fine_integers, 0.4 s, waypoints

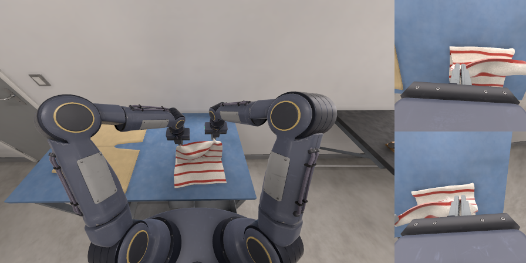R 524 -99 375, 18 0 -98, 0 -100 0, 4. L 485 88 375, 17 0 -98, 0 -100 0, 3. Base. Camera 52 0 960, 66 -1 -75, -1 -100 0
52411,-9871,37517,31249,83,2766,438,48533,8786,37463,31280,-36,2734,301,0,0,0

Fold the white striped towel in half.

57260,-9551,40830,31198,83,3191,0,53200,9073,40750,31233,-31,3171,134,12,5,0
